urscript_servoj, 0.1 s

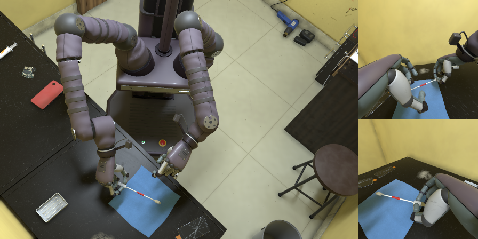R joints 29 31 27 96 131 -13 -121, 702 -166 53, 22 51 -83, 92 -39 0, 1, tips 17 29 122, 17 52 123, 7 38 65, -9 37 57, -23 35 52. L joints 116 -54 105 97 113 56 -75, 655 -62 129, 19 -58 -79, -85 30 -43, 27, tips 15 -12 122, 15 -72 123, 7 -35 79, -9 -32 70, -22 -32 63. Torso joints 435. Camera 1081 -174 1282, -47 16 -87, 4 99 16
servoj([0.5031, 0.5396, 0.4790, 1.6692, 2.2783, -0.2228, -2.1037]) # right
rq_move(254) # right
set_thumb([0.017, 0.029, 0.122]) # right
set_index([0.017, 0.052, 0.123]) # right
set_middle([0.007, 0.038, 0.065]) # right
set_ring([-0.009, 0.037, 0.057]) # right
set_little([-0.023, 0.035, 0.052]) # right
servoj([2.0273, -0.9477, 1.8254, 1.6851, 1.9688, 0.9718, -1.3022]) # left
rq_move(195) # left
set_thumb([0.015, -0.012, 0.122]) # left
set_index([0.015, -0.072, 0.123]) # left
set_middle([0.007, -0.035, 0.079]) # left
set_ring([-0.009, -0.032, 0.070]) # left
set_little([-0.022, -0.032, 0.063]) # left
set_torso([0.435])

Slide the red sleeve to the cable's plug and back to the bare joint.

servoj([0.2963, 0.5656, 0.2557, 1.6581, 2.1985, -0.1214, -1.8607]) # right
rq_move(255) # right
set_thumb([0.017, 0.033, 0.120]) # right
set_index([0.018, 0.047, 0.120]) # right
set_middle([0.007, 0.037, 0.066]) # right
servoj([2.0062, -0.9122, 1.7943, 1.7127, 1.9275, 0.9900, -1.2948]) # left
set_ring([-0.009, -0.032, 0.069]) # left
